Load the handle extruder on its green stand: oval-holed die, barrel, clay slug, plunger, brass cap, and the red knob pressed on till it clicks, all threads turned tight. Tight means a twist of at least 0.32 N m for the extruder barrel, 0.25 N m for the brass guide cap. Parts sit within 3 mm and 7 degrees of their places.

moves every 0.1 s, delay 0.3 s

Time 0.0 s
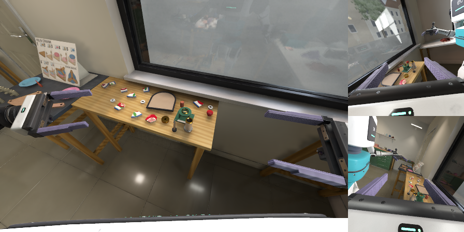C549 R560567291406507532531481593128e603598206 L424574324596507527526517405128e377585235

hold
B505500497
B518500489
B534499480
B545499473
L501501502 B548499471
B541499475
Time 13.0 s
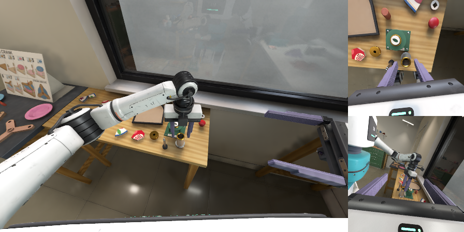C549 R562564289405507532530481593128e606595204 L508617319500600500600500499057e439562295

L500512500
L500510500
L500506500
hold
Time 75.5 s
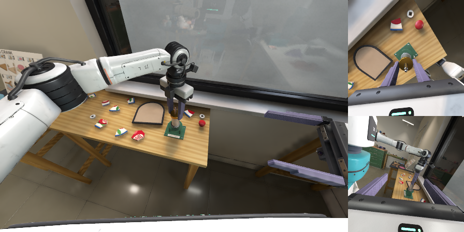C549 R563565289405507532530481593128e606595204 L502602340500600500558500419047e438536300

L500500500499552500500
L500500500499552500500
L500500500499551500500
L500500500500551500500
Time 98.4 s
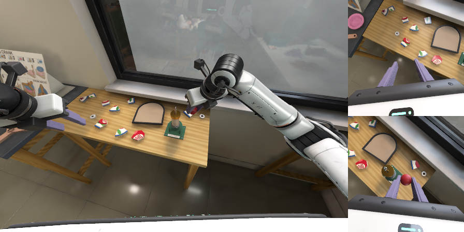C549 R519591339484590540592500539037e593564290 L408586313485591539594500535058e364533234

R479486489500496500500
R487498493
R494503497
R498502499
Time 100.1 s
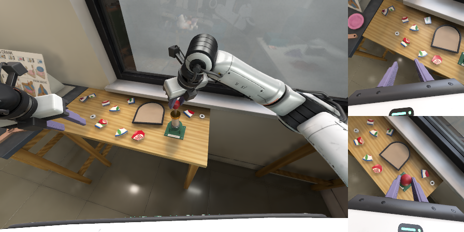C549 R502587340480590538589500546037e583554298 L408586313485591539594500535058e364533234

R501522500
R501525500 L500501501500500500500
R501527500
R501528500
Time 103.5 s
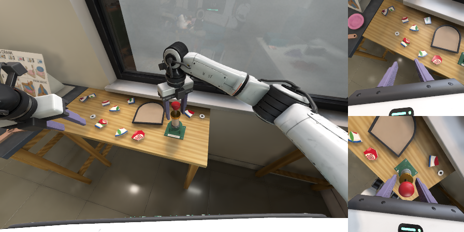C549 R502602340500600500589500546067e566549302 L408586313485591539594500535058e364533234

R500500500500500500460
hold
R500500500500500500460
R500500499500500500460
R500500499500500500490
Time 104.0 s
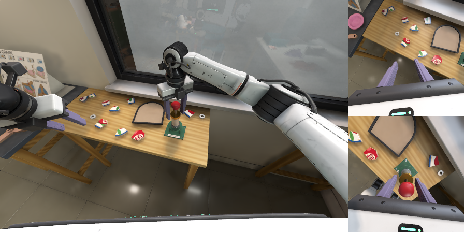C549 R503602340500600500589500546047e566549302 L408586313485591539594500535058e364533234

R500500499500500501490
R500500499500500501490
hold
R499500499500501500500
R499501500500509500500
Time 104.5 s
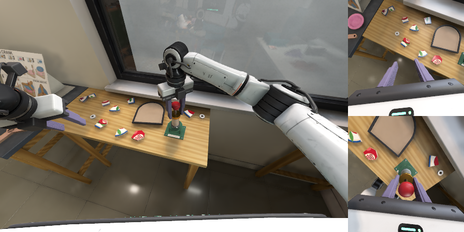C549 R503602340500600500589500546048e566549302 L408586313485591539594500535058e364533234

R499501500500519500500
R500501499500528500500e502495501
R500500499500531500500
R500500499500531500500
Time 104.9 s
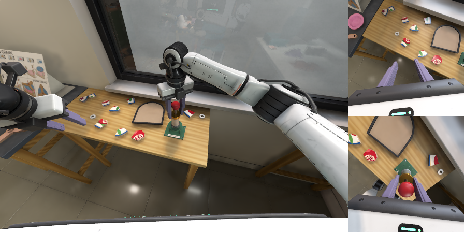C549 R502602340500600500593500536048e566550302 L408586313485591539594500535058e364533234

R499500500500529500500
R499500501500519500500
hold
hold
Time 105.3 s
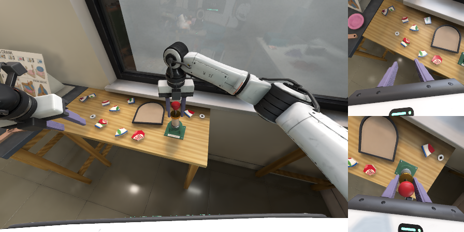C549 R503602339500600500600500495048e566549302 L408586313485591539594500535058e364533234

R500499500500502500523
R499496500
R499488500
R499477500e502482502
R500466499e501467504
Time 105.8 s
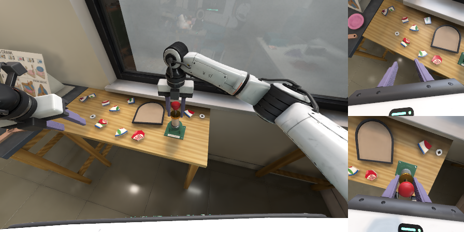C549 R503602340500600500599500490047e566549302 L408586313485591539594500535058e364533234

R501458500e501460503
R501453501e500458500
R500455500e498459498
R500464499e498467497
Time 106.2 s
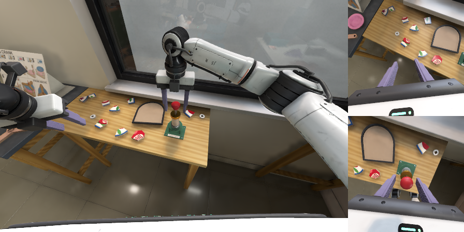C549 R502588340500600500599500488071e566536303 L408586313485591539594500535058e364533234

R500475500e498478497
R500488501
hold
R500500500
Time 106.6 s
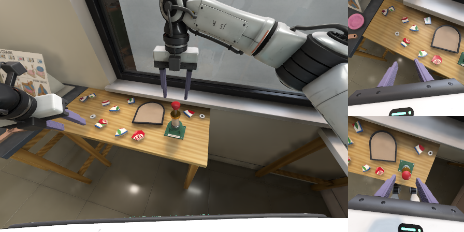C549 R503572340500600500599500488071e565522302 L408586313485591539594500535058e364533234

hold
hold
hold
hold
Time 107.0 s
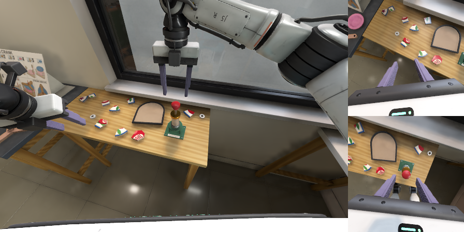C549 R503571340500600500599500488071e565521302 L408586313485591539594500535058e364533234

hold
hold
hold
hold
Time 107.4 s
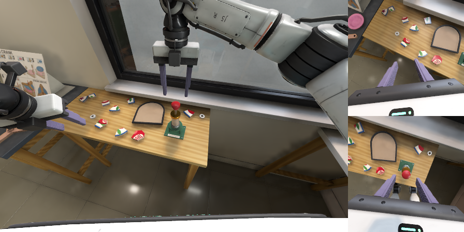C549 R503571340500600500599500488071e565521302 L408586313485591539594500535058e364533234

hold
hold
hold
hold
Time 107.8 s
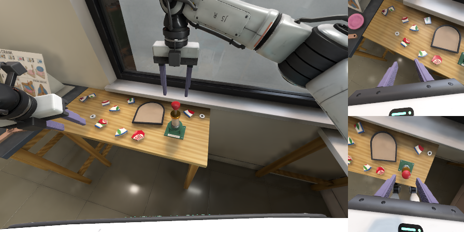C549 R502571340500600500599500488071e565521302 L408586313485591539594500535058e364533234

done
